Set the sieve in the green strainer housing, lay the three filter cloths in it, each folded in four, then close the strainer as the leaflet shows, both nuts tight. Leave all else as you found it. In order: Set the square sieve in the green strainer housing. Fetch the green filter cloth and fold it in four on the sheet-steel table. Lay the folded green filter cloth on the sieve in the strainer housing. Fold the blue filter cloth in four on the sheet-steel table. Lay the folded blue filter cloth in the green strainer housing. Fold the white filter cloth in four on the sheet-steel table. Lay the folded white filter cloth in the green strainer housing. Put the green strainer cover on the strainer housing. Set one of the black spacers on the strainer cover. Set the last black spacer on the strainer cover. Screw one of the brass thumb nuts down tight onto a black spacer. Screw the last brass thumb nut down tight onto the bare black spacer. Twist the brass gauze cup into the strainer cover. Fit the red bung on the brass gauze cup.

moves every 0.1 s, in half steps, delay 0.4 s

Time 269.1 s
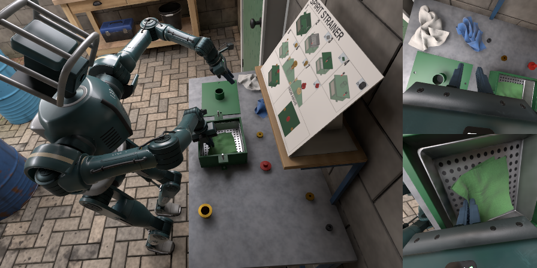C551 R482732411525597501597475504004e456644345 L513691474550587502504500400030e424638516

R496482501 L510514494498502501503
R493462501 L521528484500504503500
R494442500 L530542477501504504500
R496430498 L534552473500504506500
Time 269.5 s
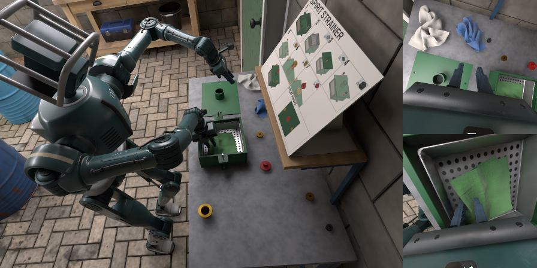C551 R482732411525597501597475504020e456644345 L513691474550587502504500400030e424638516

R496424498 L539556471500504506500e558494466
R499426498501502502500 L539556471500504506500e558496463
R505432488507506502500 L539554471500504506500e552500462
R512440477513510502500 L539554471500504506500
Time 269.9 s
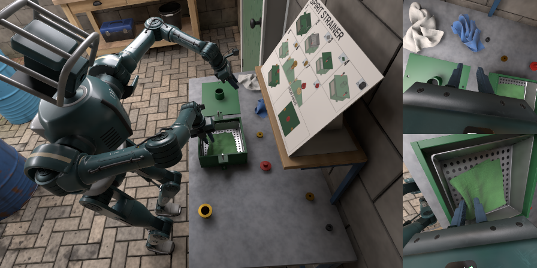C551 R481722411525597501597475504020e456639343 L518698471548588501501500400033e429637514

R515450468517514504500 L541552475500504503500
R516458467521516503500 L545552479
R515464466521516503500 L548554482500502500500
R515464466521516503500 L548552482
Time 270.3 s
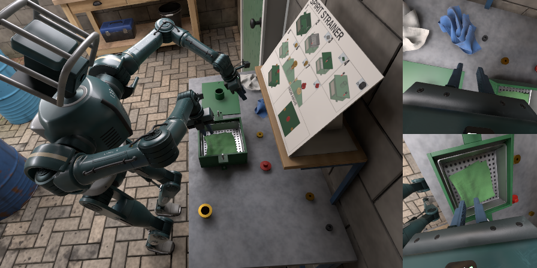C551 R481708410524597503597476501020e456630338 L525709465544590499499500400033e442636506

R515466468518516503500 L545548485500500500500
R513470473515514502500 L540542489
R511476480513510502500 L530532492
R508484485510506502500 L520522493
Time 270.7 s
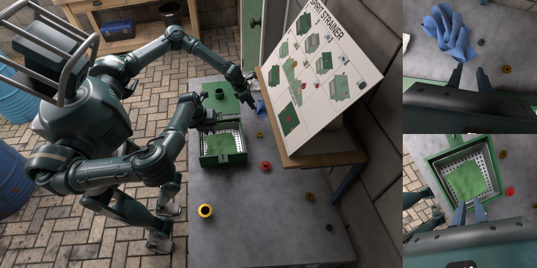C551 R485697401523596516597479484020e455627324 L537722460542591498496500400033e453641496

R503492492 L510510496
L503504500
hold
hold
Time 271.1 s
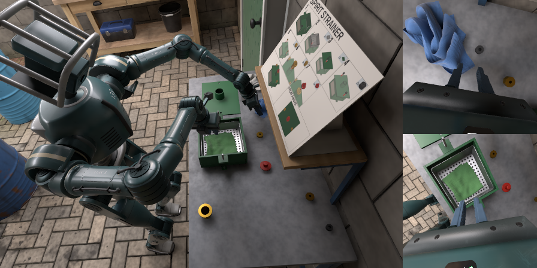C551 R488690396523594525595484473020e453626312 L545731458542591498496500400033e460648487

L503506500
R500500500 L506514500
L506518498
L504518499
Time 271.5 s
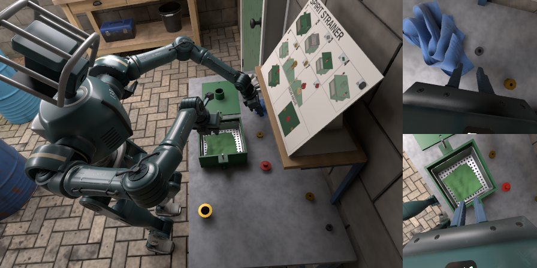C551 R488690395523594526595484473020e453626311 L546732458543590498496500400033e461649486

L506516500
L506516500
L503510500
hold
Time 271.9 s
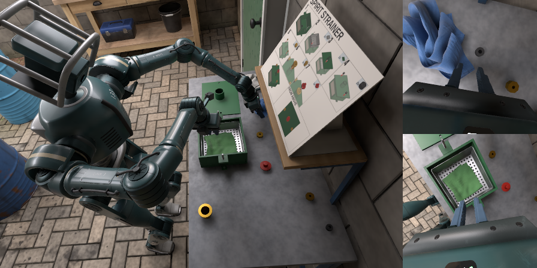C551 R488690395523594526595484473020e453626311 L547735457543590498496500400033e461651484

hold
L500500500
L500502500
L500504500
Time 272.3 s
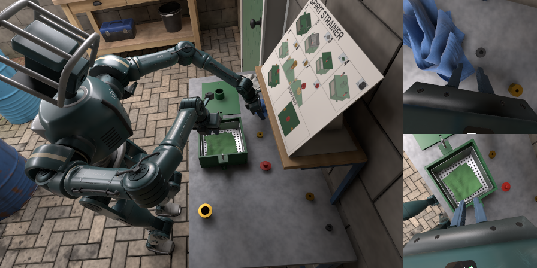C551 R488690395523594526595484473020e453626311 L547737457543590498496500400033e462653483

L500504500
L500504500
L500504500
hold
L500504500
hold
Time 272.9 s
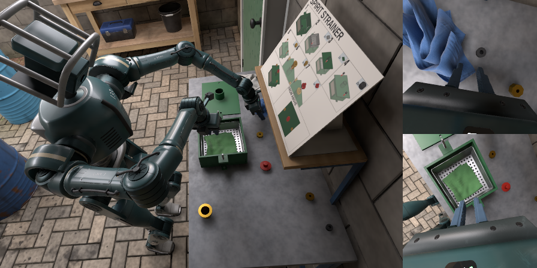C551 R488690395523594526595484473020e453626311 L547738457543590498496500400033e462653483

hold
L500504500
L500504500498500501497
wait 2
L499504498501500502497
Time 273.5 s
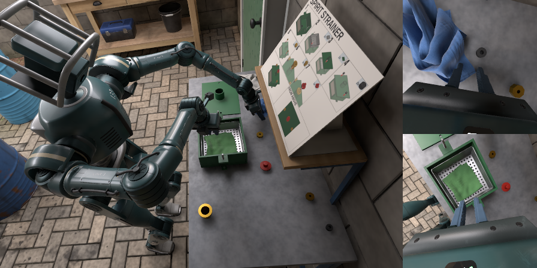C551 R488690395523594526595484473020e453626311 L548738457543590498496500400033e462654482

L499506498
L499506498500500500497
hold
L498506501498500501497
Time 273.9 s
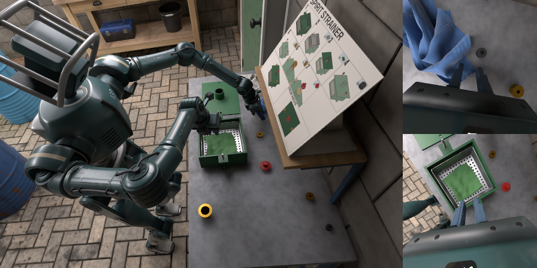C551 R488690395523594526595484473020e453626311 L548738458543590498496500400027e462654482

hold
L499508498500500500497
hold
L499508498498500501497
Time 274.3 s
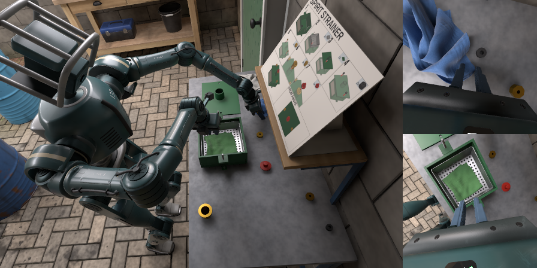C551 R488690395523594526595484473020e453626311 L548738457543590499496500400024e462654482

hold
L497506500501500502497
hold
L499508498498500501497
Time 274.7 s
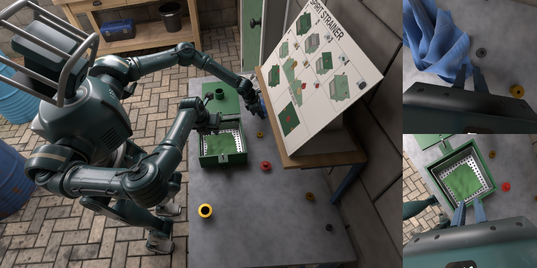C551 R488690395523594526595484473020e453626311 L548738457543590499497500400015e462654482

hold
L498508501500500500497
hold
L497506500500500503497
